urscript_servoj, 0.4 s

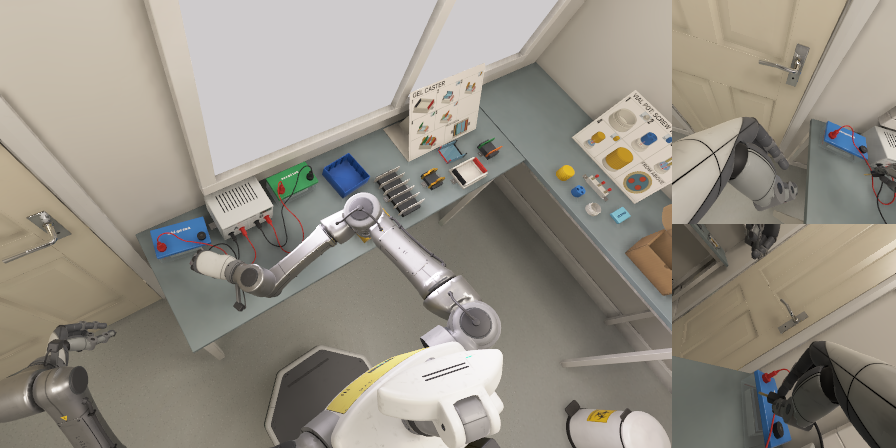R joints 77 17 -99 94 1 -60 82, 642 188 930, 53 2 -85, 60 69 39, 0, tips 17 40 133, 17 62 135, 7 48 68, -11 47 60. L joints 14 47 20 111 69 -98 60, 565 461 1020, -2 -71 -70, -84 -37 40, 10, tips 15 -32 134, 16 -69 136, 7 -48 80, -11 -43 72. Torso joints 754. Base. Camera 238 218 2029, 25 -37 -89, -54 -82 18
servoj([1.3357, 0.2962, -1.7288, 1.6360, 0.0127, -1.0534, 1.4305]) # right
rq_move(255) # right
set_thumb([0.017, 0.040, 0.133]) # right
set_index([0.017, 0.062, 0.135]) # right
set_middle([0.007, 0.048, 0.068]) # right
set_ring([-0.011, 0.047, 0.060]) # right
servoj([0.2519, 0.8201, 0.3519, 1.9288, 1.2024, -1.7138, 1.0434]) # left
rq_move(230) # left
set_thumb([0.015, -0.032, 0.134]) # left
set_index([0.016, -0.069, 0.136]) # left
set_middle([0.007, -0.048, 0.080]) # left
set_ring([-0.011, -0.043, 0.072]) # left
set_torso([0.754])
set_base([0.000, 0.000, 0.0000])

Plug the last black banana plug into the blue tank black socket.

servoj([1.4745, 0.3548, -1.8747, 1.5348, -0.0249, -0.7357, 1.1808]) # right
rq_move(254) # right
set_thumb([0.020, 0.074, 0.116]) # right
set_index([0.024, 0.027, 0.116]) # right
servoj([0.2524, 0.8209, 0.3525, 1.9292, 1.2035, -1.7149, 1.0441]) # left
set_ring([-0.011, -0.044, 0.071]) # left
set_base([0.000, 0.000, -0.0001])
